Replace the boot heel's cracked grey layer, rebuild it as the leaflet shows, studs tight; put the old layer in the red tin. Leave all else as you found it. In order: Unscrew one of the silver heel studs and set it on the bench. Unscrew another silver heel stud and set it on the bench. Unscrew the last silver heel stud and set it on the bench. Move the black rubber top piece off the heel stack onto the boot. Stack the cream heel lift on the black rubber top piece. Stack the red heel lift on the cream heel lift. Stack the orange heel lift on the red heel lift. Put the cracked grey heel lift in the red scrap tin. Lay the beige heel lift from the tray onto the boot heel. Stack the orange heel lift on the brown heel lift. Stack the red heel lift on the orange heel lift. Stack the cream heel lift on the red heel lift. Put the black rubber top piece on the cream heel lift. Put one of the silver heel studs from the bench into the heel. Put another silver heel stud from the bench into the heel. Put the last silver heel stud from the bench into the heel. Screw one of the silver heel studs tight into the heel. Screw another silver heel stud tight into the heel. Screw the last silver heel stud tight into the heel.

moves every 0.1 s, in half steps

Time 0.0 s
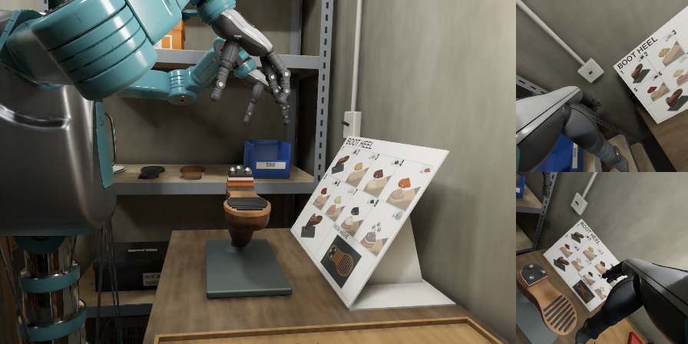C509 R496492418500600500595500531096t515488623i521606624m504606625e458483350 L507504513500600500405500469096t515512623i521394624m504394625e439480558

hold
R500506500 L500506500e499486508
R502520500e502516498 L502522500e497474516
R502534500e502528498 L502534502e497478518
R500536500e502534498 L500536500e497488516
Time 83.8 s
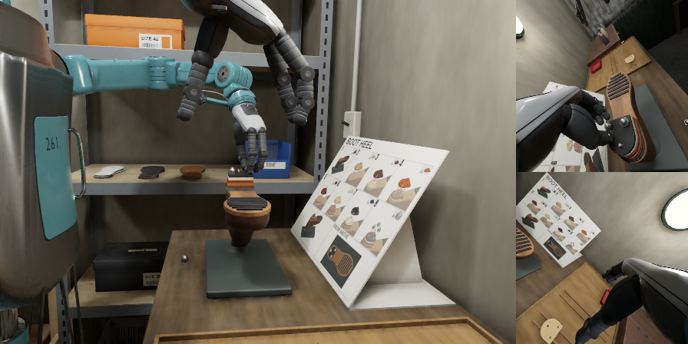C509 R496500349500600500597500523096t515488623i521606624m504606625e453490284 L496528454500600500448500585019t515471624i524436625m506436625e432475521

L500502498500604500500
L500500498502606500500
L498500498502606500500e567508420
L500500498502606500500t500499500i500501500
L500502500502586500500t500495500i500505500m500504500e549490421
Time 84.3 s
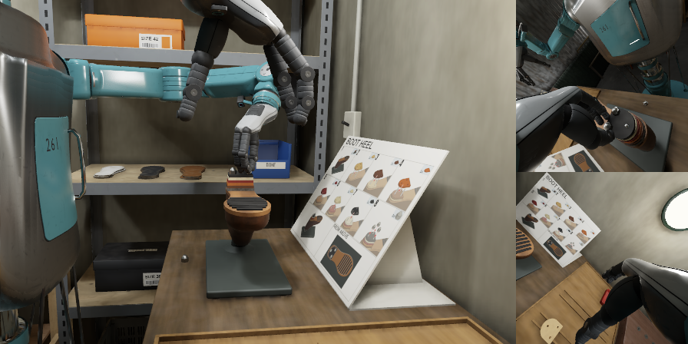C509 R496500349500600500597500523096t515488623i521606624m504606625e454490284 L496528454500600499547501588019t515471624i524437625m506436625e447482503

L500506500502560500500
L500504502502532500500t500496500i500505500m500504500
L500504500502512500500t500501500i500505500m500504500
L500502500i500505500m500504500
Li500501500m500504500
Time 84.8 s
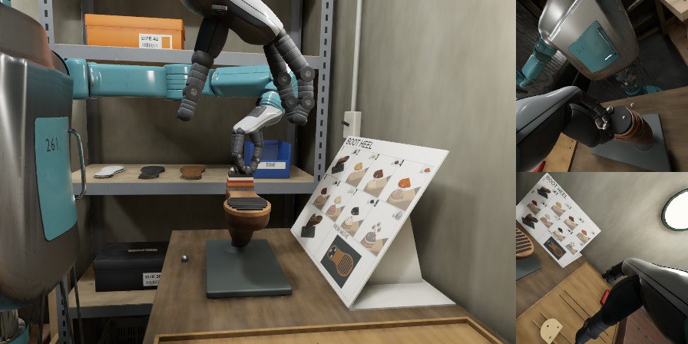C509 R496500349500600500597500523096t515488623i521606624m504606625e454490284 L495529453500600499571501571011t515469624i524443626m506442625e452482495

Lm500504500
L502502502502468500500m500502500
L502502502502422500500t501495499i499504499m500501499e459496573
L502502502500394498500t501491498i499506498m500503498
L502502502500386498500t501489497i498507498m500504497
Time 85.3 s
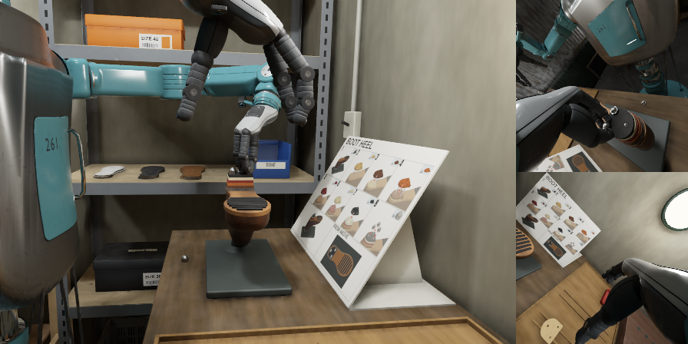C509 R496499349500600500597500523096t515488623i521606624m504606625e453490284 L495529454500600501532499595009t515467624i524444626m506443625e444481507

L502502502498384500500m500505497e433480578
L502502502498386500500
L502502502498396498500e450446539
L502502502498410498500m499505498
L502502502498418498500
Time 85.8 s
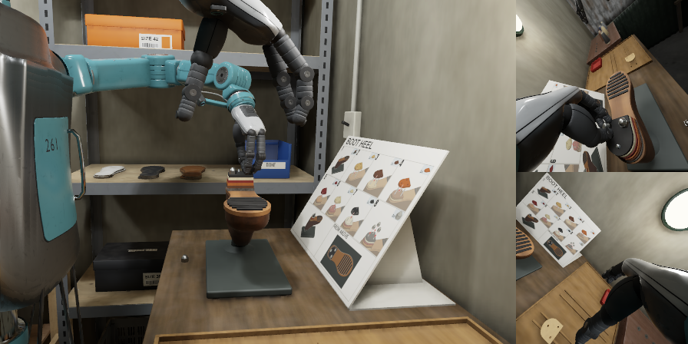C509 R496500349500600500597500523096t515488623i521606624m504606625e454490284 L496529454500600501440499580008t514467624i524445625m507443625e430471521

L502504502500422500500
L500504502500424500500e502482494
L500502504500424500500
L502502504500412500500
L502502504500400500500
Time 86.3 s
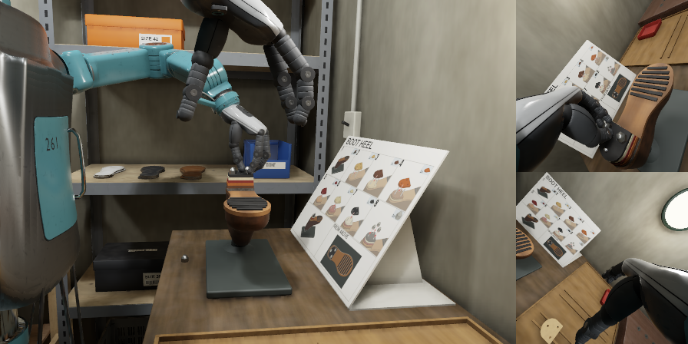C509 R496500349500600500597500523096t515488623i521606624m504606625e453490284 L496529454499600500402499520007t514467624i524445626m506444625e431465518

L500502502502392498500e554484438
L500502502502388500500
L500502502502386500500e562488412
L500502502500386500500
L500502502500386500500e549504415
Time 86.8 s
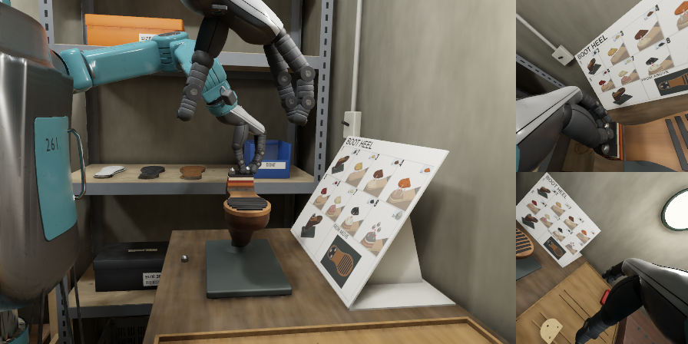C509 R496499349500600500597500523096t515488623i521606624m504606625e454490284 L496529454500600499431500427008t514468624i524445626m506445625e446462499

L498502502502386500500t502490497m500503499e541508417
L498502500502388502500e533500416
L498502500500390502500t502491497i499505498m500502499e523494422
L498500500500432500500t501496499i500502499m500501499e509482447
L500496500502492500500t500501500i500499500m500500499
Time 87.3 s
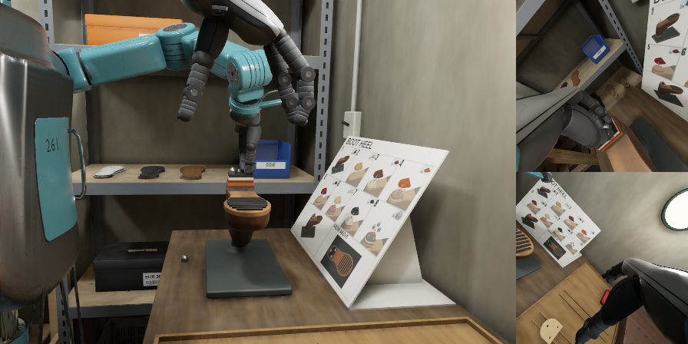C509 R496500349500600500597500523096t515488623i521606624m504606625e454490284 L496529454500600500516500401008t514468624i524445625m506444625e453461480

L500494500500548500500t500501500i500499500m500499500
L500496502500584500500t500502500i499498500m500499500
L500496500500602498500t500502500i499498500m500498500e470470560
L502498500500604500500t500504500i500496500m500496500
L500500500500604500500i500497500e459482575
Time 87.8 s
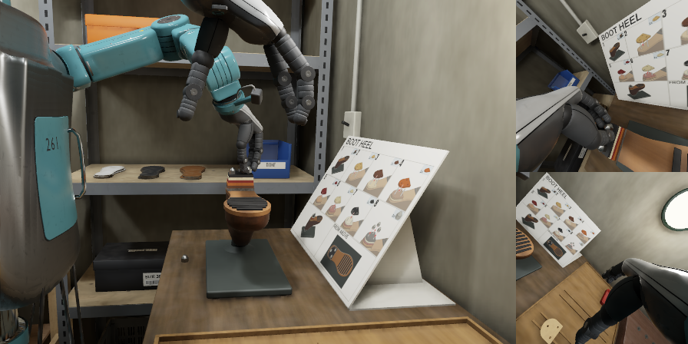C509 R496499349500600500597500523096t515488623i521606624m504606625e453490284 L496528454500600501448501415015t514471624i523441626m506441625e447455491

L500502500498604500500t500501500i500496500m500496500
L500500500498606500500t500498500i500496500m500497500
L500498500500606500500e445510582
L500500500500604500500m500498501
L500500500498604502500t500499500
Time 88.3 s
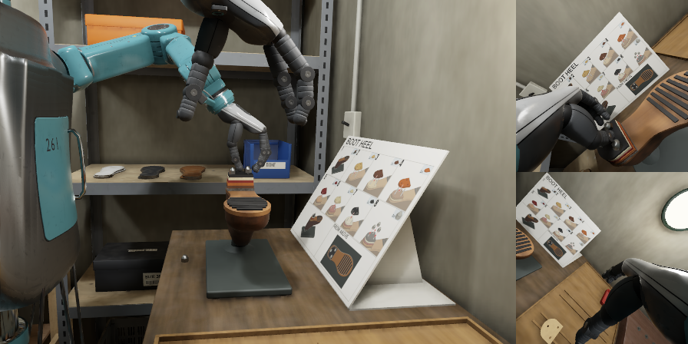C509 R496500349500600500597500523096t515488623i521606624m504606625e453490284 L496528454500600501401500485019t515471624i523436625m506437625e434456512

L502500500498594502500e461516547
L502500502498580500500
L504498500498572500500
L504500500498570500500e497546520
L502500500498572498500e507576522
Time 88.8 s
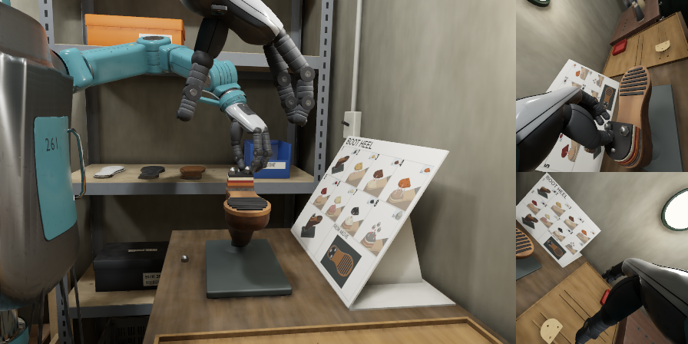C509 R496500349500600500597500523096t515488623i521606624m504606625e453490284 L496528454500600500423500564019t515470624i524436625m506436626e429463520

L500500500500574500500e515590511
L500500500502584500500e531590490
L500500500500596500500
L500504500500604500500
L500500500500606500500
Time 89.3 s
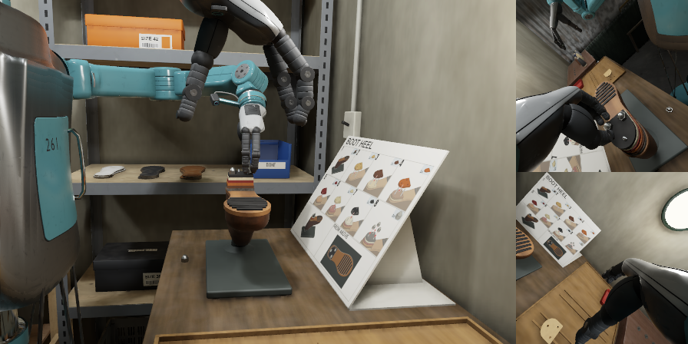C509 R496500349500600500597500523096t515488623i521606624m504606625e453490284 L496528454500600500493500600019t515470624i524436625m506436626e437482516

L500500498502606500500
L500500498502604500500t500499500i500502500m500502500e562490410
L500502498502584500500t500496500i500505500m500505500
L500504500502558498500t500496500i500505500m500505500
L500506502504530498500t500496500i500506500m500506500
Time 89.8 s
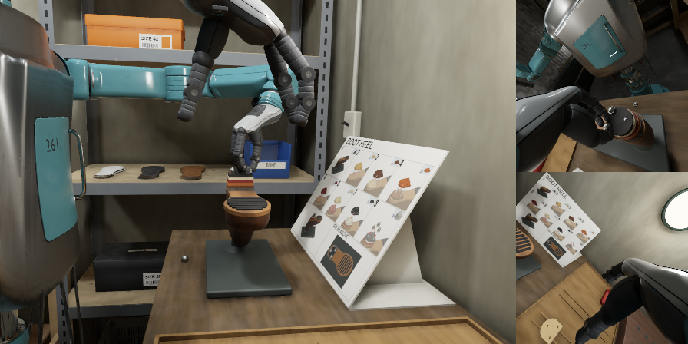C509 R496500349500600500597500523096t515488623i521606624m504606625e454490284 L495529453500600499567501574013t515468624i524440626m506440626e451483497

L500504502504510500500t500501500i500506500m500506500
L500502500502502500500i500506500m500506500
Lt500498499i500502499m500501499
L502502502502496500500t501492498i499502498m500501498
L502502504502462500500t501488497i499503498m500502498e482496535
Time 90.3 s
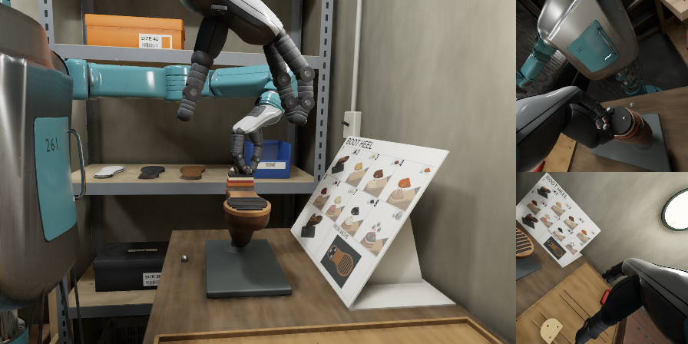C509 R496500349500600500597500523096t515488623i521606624m504606625e454490284 L495529453500600500570500571009t515468624i524443626m506444625e451483495

L502502502500418500500t501488497i499505498m500504498
L502502502500394500500i499506498m500505498e438496594
L502502500500386500500
L502502500500386498500
L502502502498386498500e436462562
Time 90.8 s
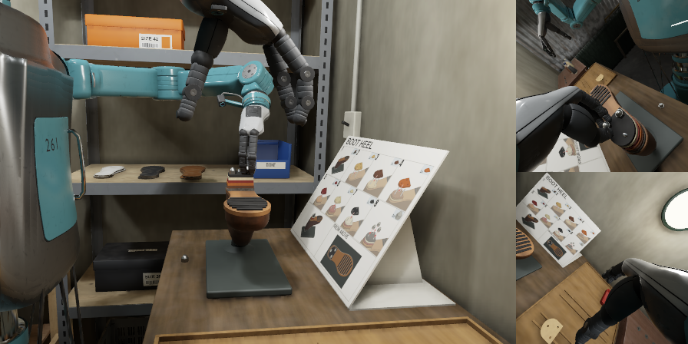C509 R496500349500600500597500523096t515488623i521606624m504606625e454490284 L496529454500600502488498599007t514466624i524444625m506444625e437481516

L502502502498398498500
L502502502498412498500e467448520
L502502502498420498500
L500502500498422500500e492472503
Re498498498 L500502500500422500500e504502498
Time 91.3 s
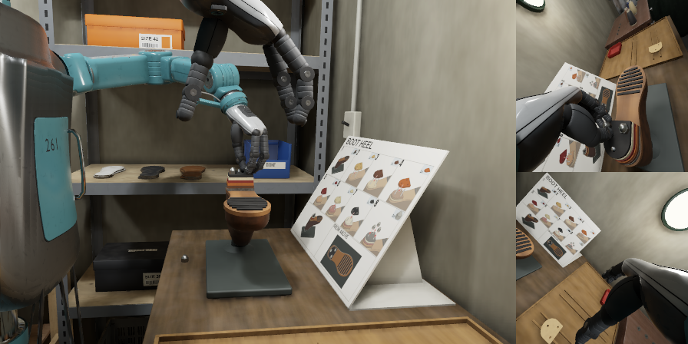C509 R496500349500600500597500523096t515488623i521606624m504606625e454490284 L496529454500600500419500559007t514466624i524444625m506444625e429469522

L500502500500418500500e516526493
L502500502500406500500
L502500502500394500500
L502500500500388498500
L500500500500386498500e565484420
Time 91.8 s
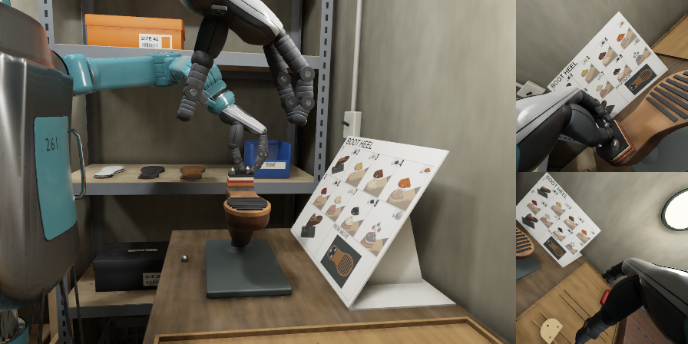C509 R496500349500600500597500523096t515488623i521606624m504606625e453490284 L496529454500600500403500475007t515467624i524444625m506444625e438471513

L500498502502386500500e562476410
L500498500502386502500e556474404
L500500500502386502500e542458399
L500500500502386500500e532462406
L500498500502386500500e526474408
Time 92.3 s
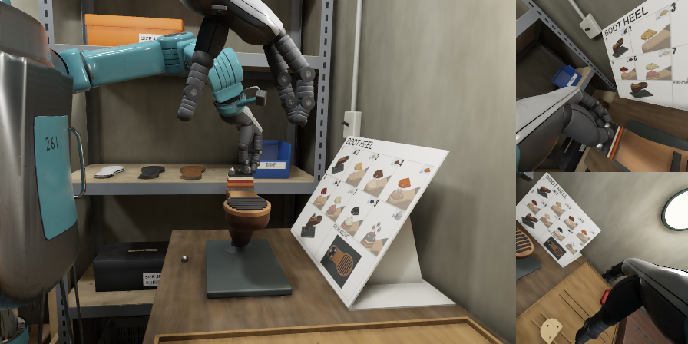C509 R496500349500600500597500523096t515488623i521606624m504606625e453490284 L496529454500600500472500404007t515467624i524444625m506445625e451463489

L500500500500394500500t503489497e519482421
L500498500500432500500
hold
hold
hold
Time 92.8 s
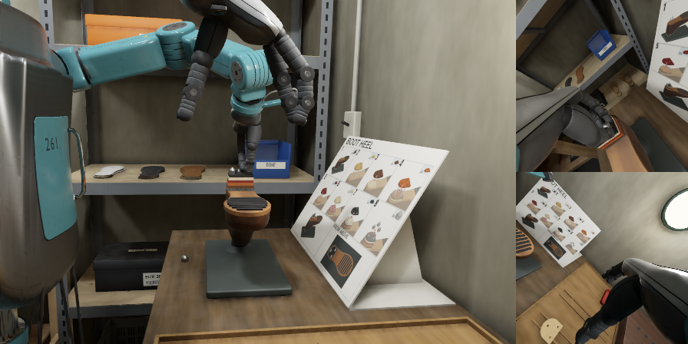C509 R496500349500600500597500523096t515488623i521606624m504606625e453490284 L495529454500600501522500403007t516467624i524444625m506445625e454461479

L502494500t501490498m500503499
L502488500t501492498i499504499m500502499
L500482500t501493498i499503499m500501499e496486498
L498480500t500494498e495478492
L494482494500504500500e492474495
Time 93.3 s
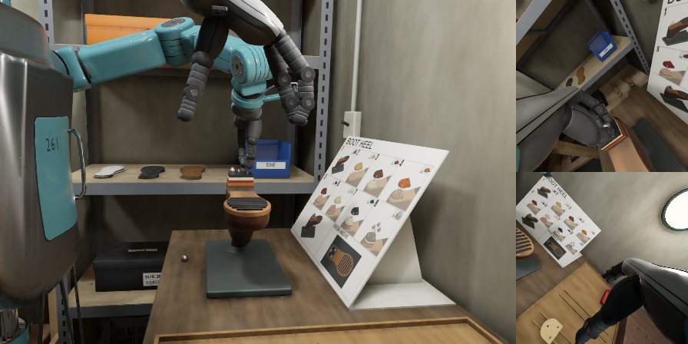C509 R496500349500600500597500523096t515488623i521606624m504606625e453490284 L495525454500600501522500403008t516467624i524443626m507444625e453459478

L487484489500508500500t500495499e490474497
L475492482498516500500e490476501
L464500472500524500500t501496499i499503499
L454508465500530500500m500501500
L447516459500534502500
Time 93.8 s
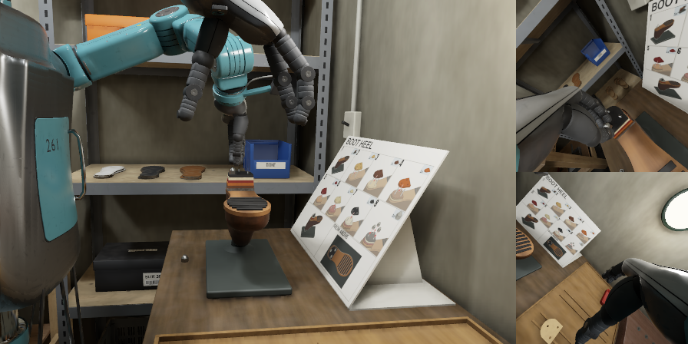C509 R496500349500600500597500523096t515488623i521606624m504606625e454490284 L488524448501600501505500400009t516467624i524443626m507444625e450453478

L447526457500538502500t500495499
L449534459500540502500
L450542463498538500500
L454548465498538500500
L460554469500538502500e515530487
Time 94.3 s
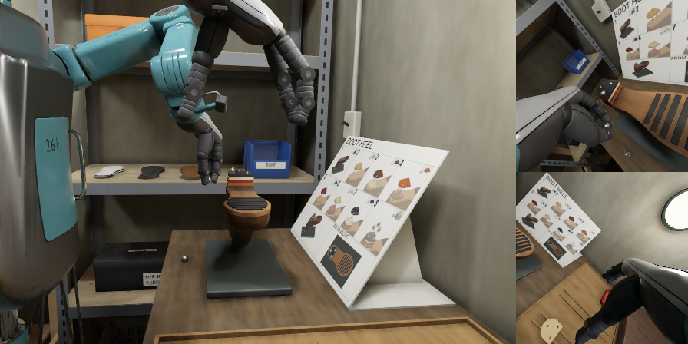C509 R496500349500600500597500523096t515488623i521606624m504606625e454490284 L474534438501600500470500405009t515467625i524443626m507443625e452454476

L464560472500538502500e517536483
L468564476500538500500
L473568480500538500500e517548489
L479570483500538500500e518568503
L485572487498538500500e515582511
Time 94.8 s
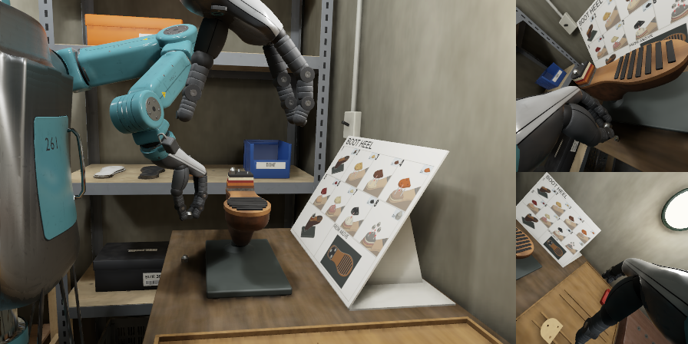C509 R496500349500600500597500523096t515488623i521606624m504606625e453490284 L467549432500600501441501419009t515467625i524443626m507443625e456467472

L490572493498538500500e509588519
L492570495500536500500e506582524
L494562496500532500500e499574522
L498550498500526500500e495558522
L498540500500518500500e495544516
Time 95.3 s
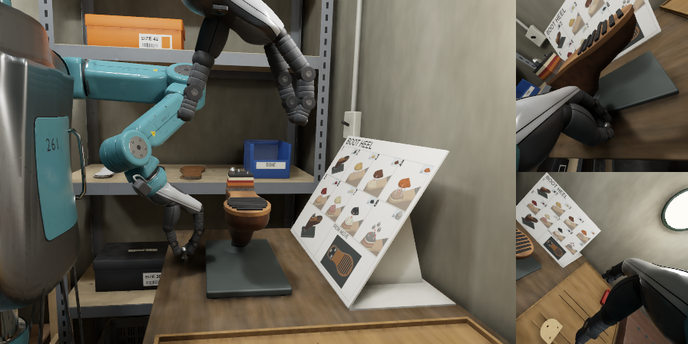C509 R496499349500600500597500523096t515488623i521606624m504606625e453490284 L465568430500600501417500444009t515467625i524443626m507443625e457487478

L498532500498512500500e495534512
L500526500e495530508
L502522500e494530506
L500518500e494528504
L500512500500500498500e494524506
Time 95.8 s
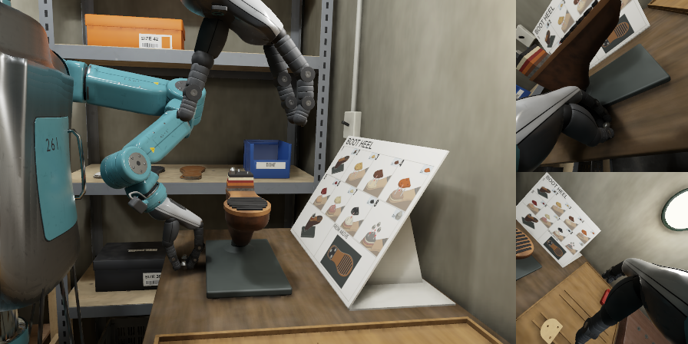C509 R496500349500600500597500523096t515488623i521606624m504606625e454490284 L464575430500600500415500448009t515467625i524443626m507443625e456495480

L500508500
hold
hold
Lt501497499i500502499
Lt500499500i500501500m500501500
Lt500501500i500499500m500499500
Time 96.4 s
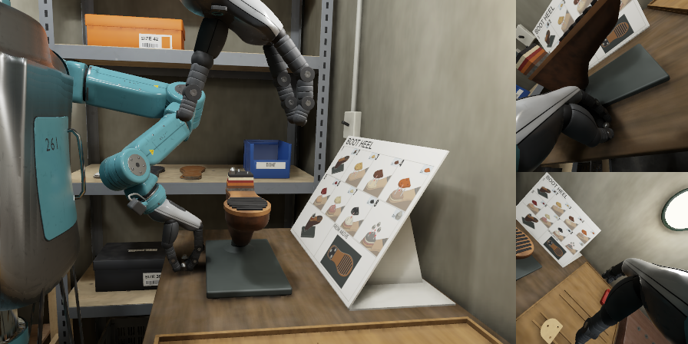C509 R496500349500600500597500523096t515488623i521606624m504606625e453490284 L465575430500600500414500448009t515467624i524443625m507444625e455496481

Lt500501500i500498500m500498500
Lt500502500i500497500m500497500
Lt500503500i500497500m500497500
Lt500507500i500493500m500492500
Lt501510500i500490500m500490500
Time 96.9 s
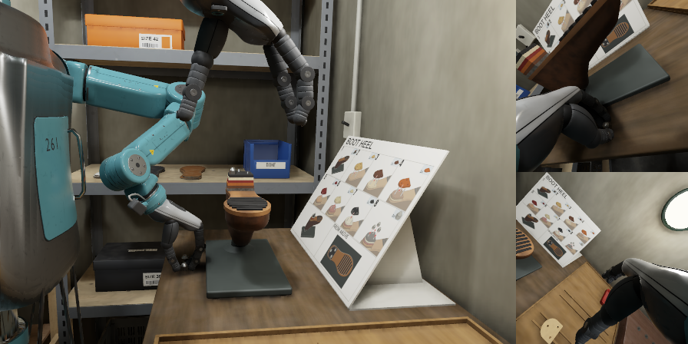C509 R496500349500600500597500523096t515488623i521606624m504606625e453490284 L465576430501600500414500448014t515468624i524439625m506439625e455497481

Lt501510501i499490500m500490500
Lt501509501i499492500m500493500
L498502500
L498500500t500501500i500499500m500499500e498506502
L498494500t500494500i500503500m500503500e497510508
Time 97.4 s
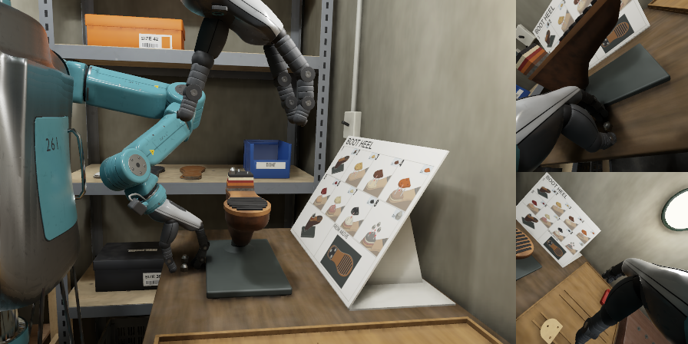C509 R496500349500600500597500523096t515488623i521606624m504606625e453490284 L465576430500600500415500448032t516476624i523429625m506429625e455497481

L500482500t500488498i500506499m500506499e495510512
L500472500t500489498i500506499m500506499e497500510
L500466500t500492498
L500462500t500505502i501501501m500501501
L502454500t500505502i500497501m500499501
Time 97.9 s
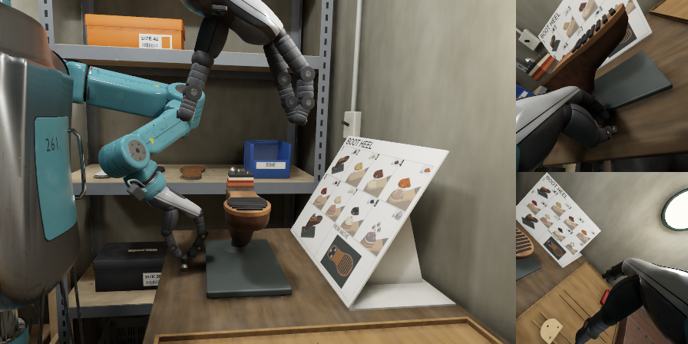C509 R496500349500600500597500523096t515488623i521606624m504606625e453490284 L464568430501600500415500448014t516465623i523435624m506435624e455496484

L502446502t500500501i500500501m500501500
L502434504t500502500i500499500m500500501e503454512
L504424506500502502500t500503500i500502500
L509414509
L513410513502502500500e491424521
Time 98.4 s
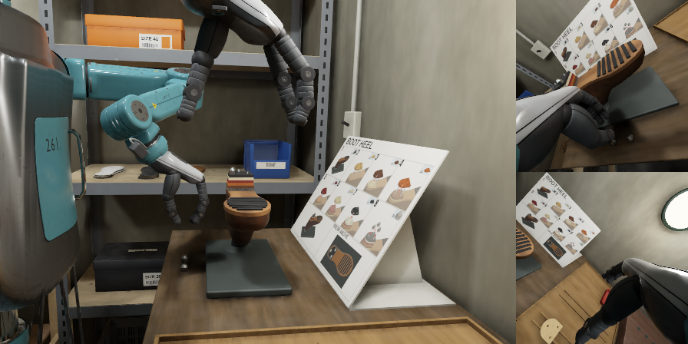C509 R496500349500600500597500523096t515488623i521606624m504606625e454490284 L466550431500600500414500449020t515470624i524435625m506435626e454484488

L519408519502504500500m500500499e483392521
Re502502502 L528410524e472390530
L536420534e465422542
L545430543500502500500e461454553
L549450549e463476554
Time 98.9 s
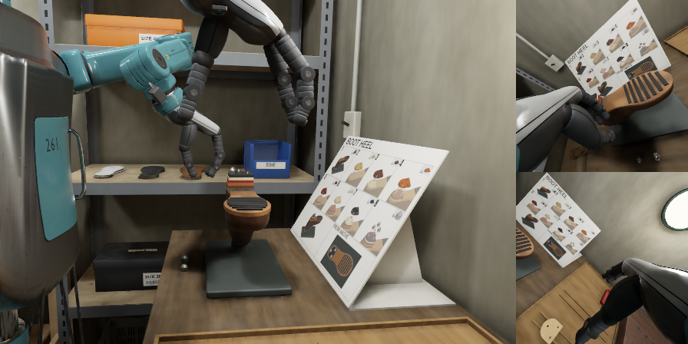C509 R496500349500600500597500523096t515488623i521606624m504606625e454490284 L472529438500600500413500451021t515471624i523435625m506435625e447462497

L549468549e469492548
L547484547500500500500e475500540
L541494541500502500500e478502533
L532502532
L526504524
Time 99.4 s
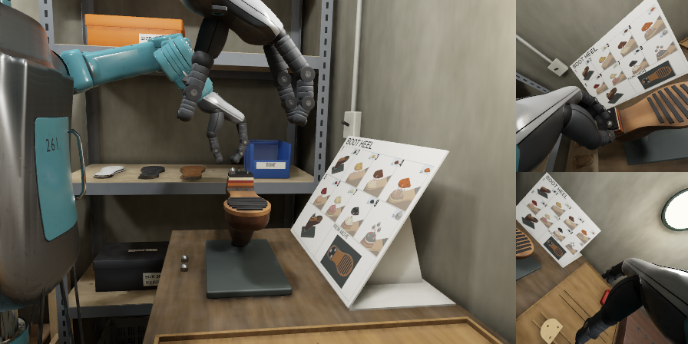C509 R496500349500600500597500523096t515488623i521606624m504606625e454490284 L485523450500600500412500452021t515471624i523435625m506435625e441462507

L517502517
L511502509
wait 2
L500500500
hold
Lt500501500
L500508500t500497500i500501500m500501500
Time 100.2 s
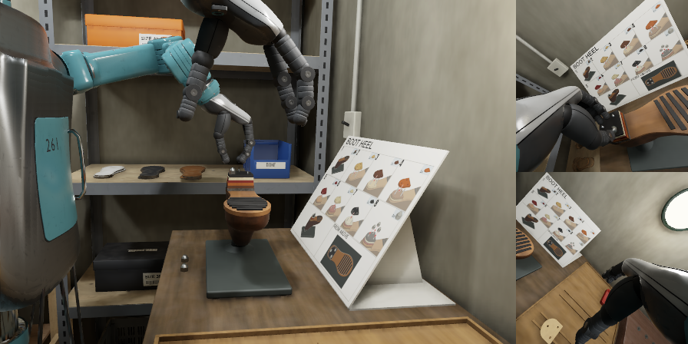C509 R496500349500600500597500523096t515488623i521606624m504606625e454490284 L488524453500600500412500452021t515471624i523435625m506435625e440463508

L500516500t500499500
L498522500t500497500
L498524500t500501500
L500520500i500499500
L500514500
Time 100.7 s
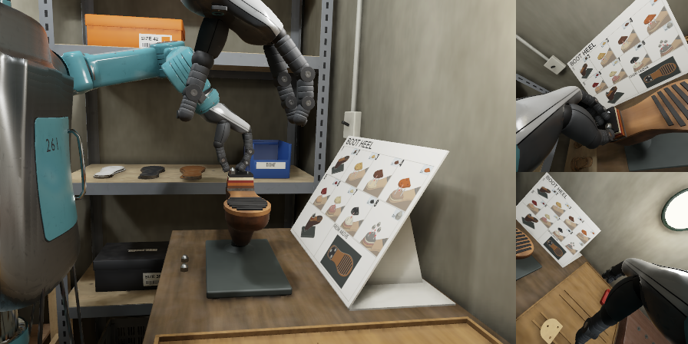C509 R496500349500600500597500523096t515488623i521606624m504606625e454490284 L488529453500600500412500452019t515470624i523436625m506436625e441466508

hold
hold
Lt500498500i500502500m500502500
Lt500496500i500504500m500504500
Lm500504500
Lt500501500i500505500m500504500
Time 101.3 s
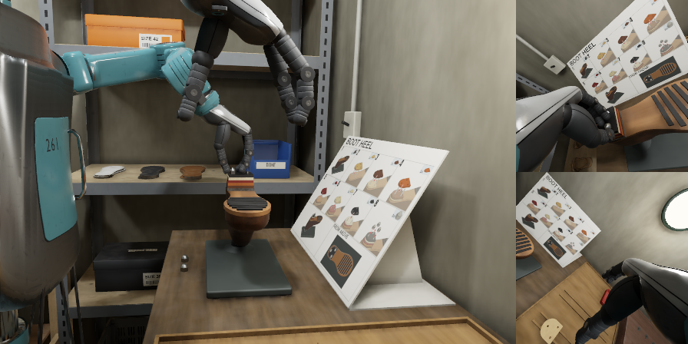C509 R496500349500600500597500523096t515488623i521606624m504606625e454490284 L488529453501600500412501452016t515469624i524437626m506439625e441466508

Li500506500m500504500
L500504500i500506500m500504500
Li500507499m500505500
Li500508499m500505500
Li500508499m500505500
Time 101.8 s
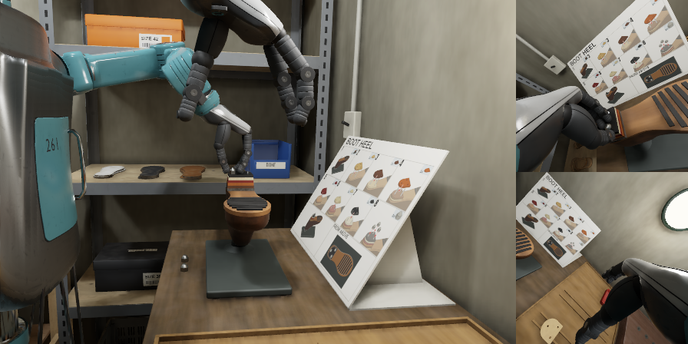C509 R496500349500600500597500523096t515488623i521606624m504606625e454490284 L488529453501600500412501452011t515471624i524443626m506445625e441466508

Lm500501500
Lt500495499i499502499m500501499
Lt500490498i498502498m499503498
L498504498500496502500t501488497i498504497m499504497
L498504498500466502500
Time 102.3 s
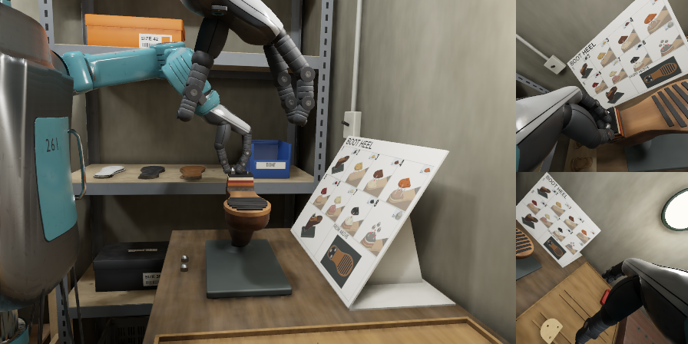C509 R496500349500600500597500523096t515488623i521606624m504606625e454490284 L488529453501600500412501452008t515469624i524445626m506446625e441466508

L498504500498432500500i499506498m500506497e535500448
L498504500500414500500m500506498e538484431
L498504500500412500500e531460420
L498504498500410500500e523452418
L500504498500410500500
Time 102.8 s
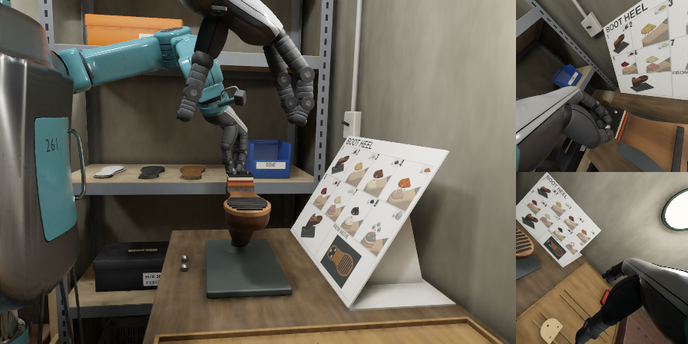C509 R496500349500600500597500523096t515488623i521606624m504606625e454491284 L487529453501600500467500406007t514468624i524446625m506446625e449459491

L500504498500410502500e520500445
L500502498500420500500t502493498i499504499m500504498e515494449
L500500498500462500500t501498500i500501500m500501500
L500496498500514500500t500501500i500499500m500499500
L502496500500560500500i500499500m500499500
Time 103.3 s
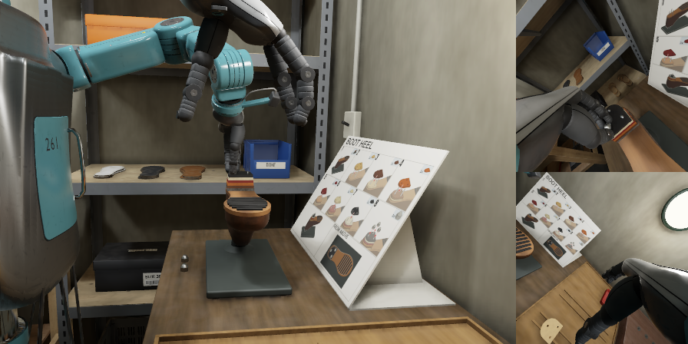C509 R496500349500600500597500523096t515488623i521606624m504606625e453490284 L487529453500600500510500400009t514469624i525444626m506445626e451458483

L502498500500590500500t500502500i500498500m500498500
L502498500500602500500t500503500i500498500m500497500e469476554
L502498500500604500500t500504500i500496500m500496500
L502500500498604500500t500502499i500497499m500496499e456486571
L500500500498604500500t500499500i500495500m500494500
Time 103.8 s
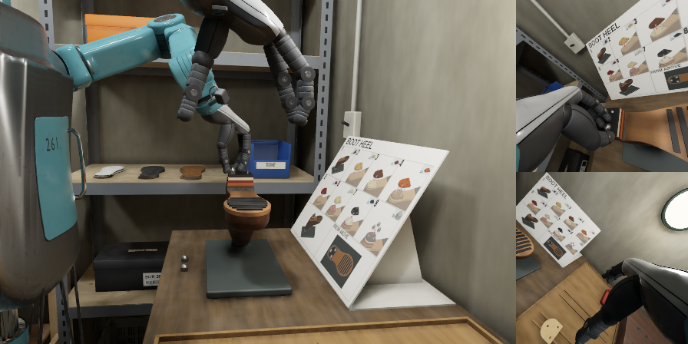C509 R496500349500600500597500523096t515488623i521606624m504606625e453490284 L488529453500600500435500424016t514473624i525441626m506441626e443453497

L498500500500604500500t501498500i499496500
L500500500500604500500m500497500e439514586
L500500502498604500500
L500500502498602500500i500499500e442518564
L500502502500590500500e460504535
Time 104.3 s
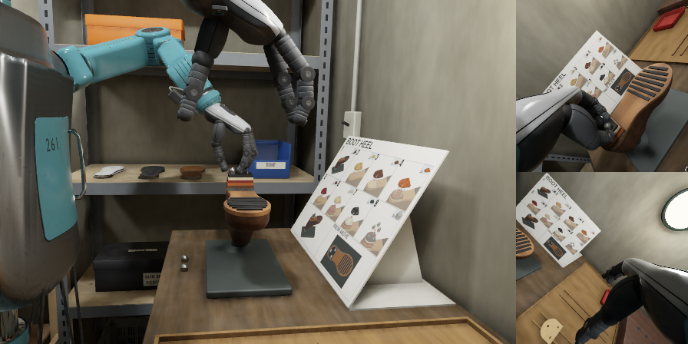C509 R496500349500600500597500523096t515488623i521606624m504606625e454490284 L487529453500600501402500519020t515471624i524436625m506436625e428456517

L502500500500578500500
L504498500498570502500
L504498502498568500500e495540520
L502500500498568500500e504574526
Re500500500 L500502500500570500500e513590519
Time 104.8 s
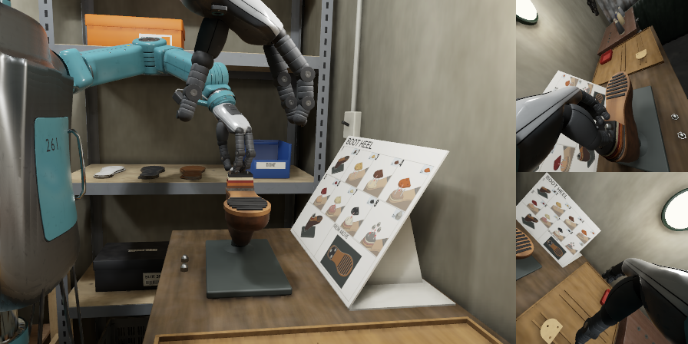C509 R496500349500600500597500523096t515488623i521606624m504606625e454490284 L488528452500600500434500576020t515471624i524436625m506436625e425464523

L500502500500580500500e526594502
L500502500500594500500
L500502500500602500500
L500498500500604498500
L498500498502606500500
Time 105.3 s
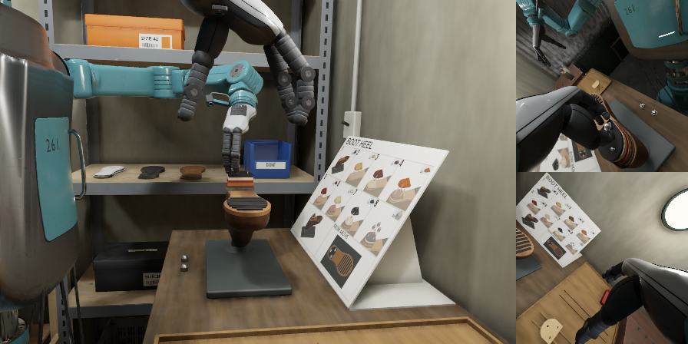C509 R496500349500600500597500523096t515488623i521606624m504606625e454491284 L488528453500600499513501599020t515471624i524436625m506436625e436481517

L500500498502606500500i500502500m500501500e565506422
L500504498502584500500t500496500i500505500m500505500
L500506500502556500500i500505500
L500506502504530500500i500505500m500505500
Lt500502500i500505500m500505500
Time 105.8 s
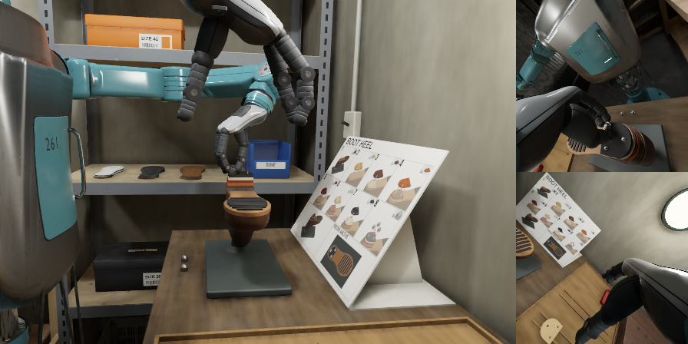C509 R496500349500600500597500523096t515488623i521606624m504606625e453490284 L487529452500600499570501571012t515468624i524441625m506441625e447483503

Li500505500m500505500
L500502500t500501501i500501500m500501500
L500504502500498500500t500496500i499502499m500501499
L502504502500462500500t501491498i499503498m500502498
L502504502500418500500t501490497i499505498m500504498e454496565
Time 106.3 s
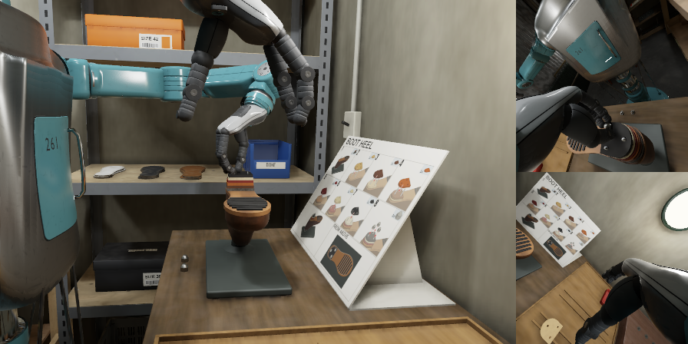C509 R496500349500600500597500523096t515488623i521606624m504606625e453490284 L487529452500600500563500578010t514468624i524443626m506443625e446483505

L500504502500392500500
L500504502500386500500t502491498i498507498m499505498
L502504502498388500500t503492498e430478567
L502504502498390498500i498505498
L506504502498398498500e450448533
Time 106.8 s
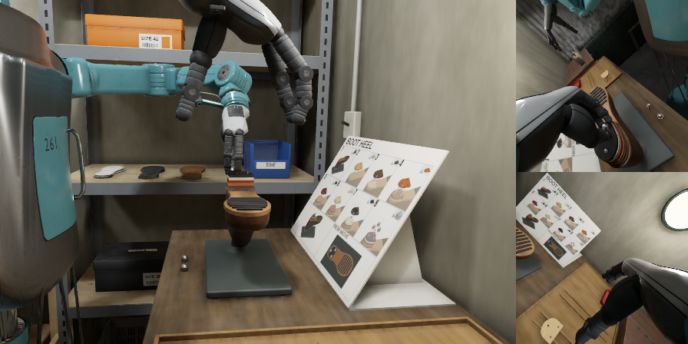C509 R496499349500600500597500523096t515488623i521606624m504606625e454490284 L487529452500600501480499598007t511466623i524446625m506442625e429477523

L508502503498408498500t507492498
L510502503498416500500
Re500500498 L502504502498418500500e494490502
L502504504500416500500
L502504504500412498500
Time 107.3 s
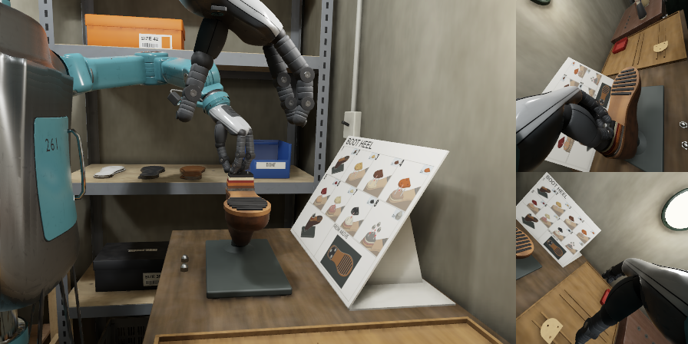C509 R496500349500600500597500523096t515488623i521606624m504606625e453490284 L487529452499600501412499548007t516466624i524445625m505444625e426469524

L502504504500404498500
L502504504498394498500t500491498i499505499
L502504504500388500500e568488431
L500504502500386500500
L500504504502384500500e569492413
